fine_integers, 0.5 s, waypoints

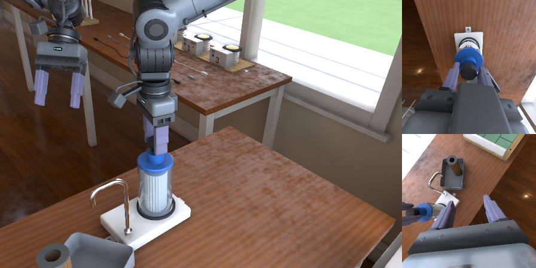R 370 -249 1103, 58 0 -82, -1 -100 0, 66. L 384 -33 1024, -1 1 -100, 85 53 0, 45. Base. Camera 1053 74 1470, -85 -1 -53, -5 100 6
36972,-24928,110286,-29930,148,-9486,6632,38352,-3316,102440,-15227,-27364,-107,4507,0,0,0

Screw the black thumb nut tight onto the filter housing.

36968,-24912,110281,-29929,149,-9488,6632,38344,-3361,102429,383,-31380,-182,4506,2,7,4
